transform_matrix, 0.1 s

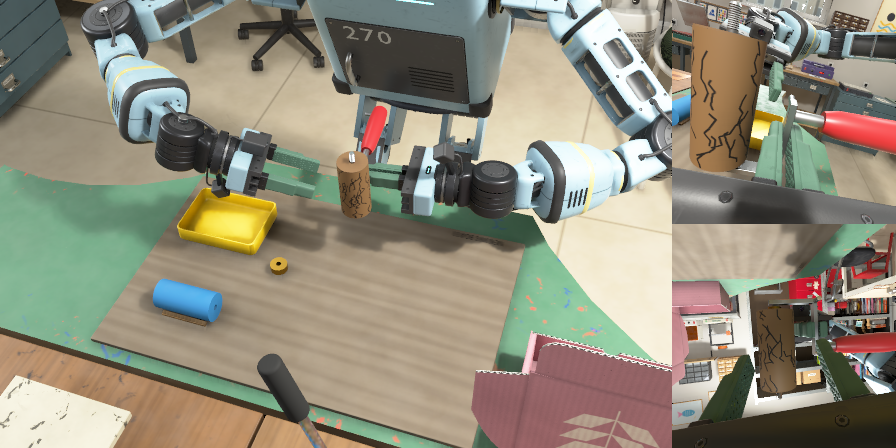R 477 -24 179, -22 92 -31, -95 -27 -15, 61. L 418 44 154, 10 -99 0, -99 -10 2, 5. Base. Camera 1274 377 991, -63 -29 -72, -35 93 -7
right matrix: 0.223 -0.950 -0.218 0.477 -0.264 -0.274 0.925 -0.024 -0.938 -0.149 -0.312 0.179; gripper: 0.061
left matrix: 0.020 -0.995 0.101 0.418 0.000 -0.101 -0.995 0.044 1.000 0.020 -0.002 0.154; gripper: 0.005
base: 0.000 0.000 0.000

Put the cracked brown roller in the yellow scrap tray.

right matrix: 0.114 -0.982 -0.151 0.477 -0.208 -0.172 0.963 -0.015 -0.972 -0.078 -0.224 0.182
left matrix: 0.021 -0.995 0.102 0.418 0.002 -0.102 -0.995 0.044 1.000 0.022 0.000 0.155; gripper: 0.000
